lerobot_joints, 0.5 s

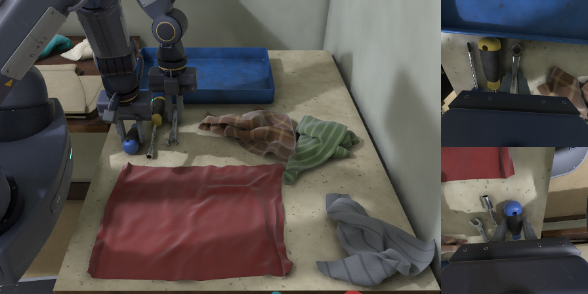R joints -39 60 15 107 -48 27 11, 296 157 21, 3 20 -98, -99 15 0, 33. L joints 8 36 -3 117 -30 29 -81, 395 244 14, -1 -7 -100, 99 -12 0, 12. Torso joints 489. Base. Camera 398 -712 611, 9 80 -59, 99 -11 0
{"right_j1.pos": -39.4, "right_j2.pos": 60.0, "right_j3.pos": 15.0, "right_j4.pos": 106.9, "right_j5.pos": -47.9, "right_j6.pos": 27.5, "right_j7.pos": 11.1, "right_grip.pos": 30, "left_j1.pos": 8.1, "left_j2.pos": 35.7, "left_j3.pos": -3.0, "left_j4.pos": 116.7, "left_j5.pos": -30.1, "left_j6.pos": 28.8, "left_j7.pos": -80.7, "left_grip.pos": 11, "t1.pos": 489.1, "forward.pos": 0.0, "left.pos": 0.0, "turn_left.pos": 0.0}

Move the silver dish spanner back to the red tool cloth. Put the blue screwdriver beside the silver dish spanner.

{"right_j1.pos": -38.1, "right_j2.pos": 56.6, "right_j3.pos": 17.2, "right_j4.pos": 108.0, "right_j5.pos": -46.1, "right_j6.pos": 30.3, "right_j7.pos": 9.4, "right_grip.pos": 23, "left_j1.pos": 7.2, "left_j2.pos": 32.0, "left_j3.pos": -1.7, "left_j4.pos": 117.0, "left_j5.pos": -28.9, "left_j6.pos": 32.6, "left_j7.pos": -80.8, "left_grip.pos": 7, "t1.pos": 489.1, "forward.pos": 0.0, "left.pos": 0.0, "turn_left.pos": 0.0}
